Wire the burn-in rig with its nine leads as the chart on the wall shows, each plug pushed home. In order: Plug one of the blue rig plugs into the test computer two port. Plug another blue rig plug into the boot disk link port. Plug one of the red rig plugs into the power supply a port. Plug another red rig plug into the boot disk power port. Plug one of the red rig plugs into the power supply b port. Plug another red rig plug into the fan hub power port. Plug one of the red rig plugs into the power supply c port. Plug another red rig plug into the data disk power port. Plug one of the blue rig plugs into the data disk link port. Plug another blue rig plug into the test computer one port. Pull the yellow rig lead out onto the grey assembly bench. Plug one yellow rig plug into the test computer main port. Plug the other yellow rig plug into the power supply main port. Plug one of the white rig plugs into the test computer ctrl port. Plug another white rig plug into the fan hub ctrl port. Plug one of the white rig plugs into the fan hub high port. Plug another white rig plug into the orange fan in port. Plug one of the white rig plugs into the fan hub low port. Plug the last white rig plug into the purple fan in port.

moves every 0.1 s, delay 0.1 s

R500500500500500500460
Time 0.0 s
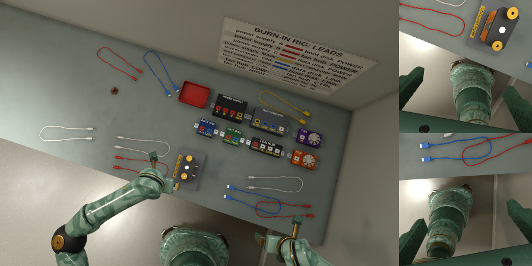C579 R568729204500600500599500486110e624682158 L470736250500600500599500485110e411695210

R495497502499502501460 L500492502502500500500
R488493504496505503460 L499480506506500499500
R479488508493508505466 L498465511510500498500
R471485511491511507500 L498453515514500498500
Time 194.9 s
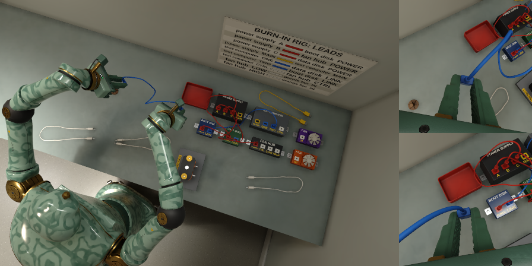C579 R486747322531582548585500447016e484714225 L435727342551582527547500412016e347719312

B507457510
B508450511
B509445512
B510440513
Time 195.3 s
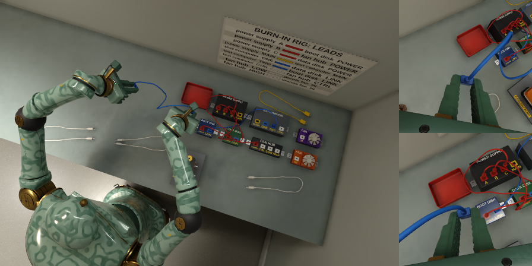C579 R498747318529582549586500449016e499714221 L447727337550582528549500413016e360719304

B511436514
B511432515
B511429516
B512427517
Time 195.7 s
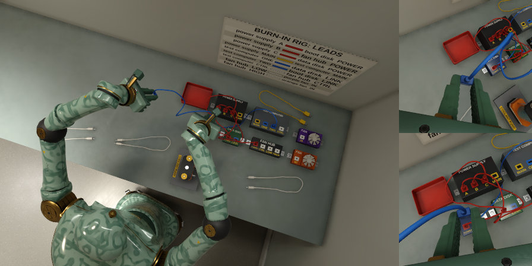C579 R518747313527582550588500453016e522714216 L465727330549582530552500415016e380719294

B513426517
B513426517
B512426516
B512427516
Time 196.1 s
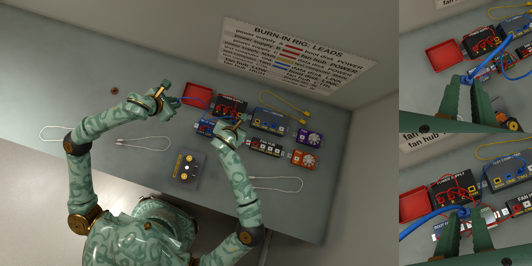C579 R540747309525582552590500457016e549714212 L487727322547582532557500418016e403719282

B512429516
B512432515
B511436514
B510441513
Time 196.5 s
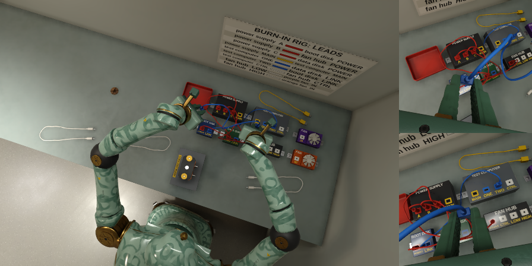C579 R562747305522582553592500461016e576714208 L509727316546582535560500420016e427719272

B508446512
B508451511
B507457510
B506464508
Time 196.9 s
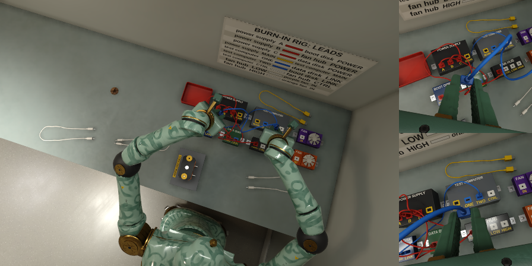C579 R580747302520582553593500464016e596714207 L526727312544582536563500422016e445719265

B504471506
B503478505
B502486503
B501494501
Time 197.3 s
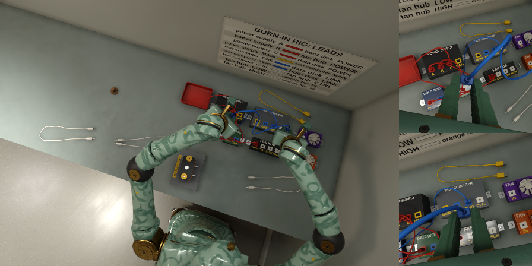C579 R589747301519582554594500466016e608714206 L535727310544582537565500424016e456719261

hold
hold
hold
hold
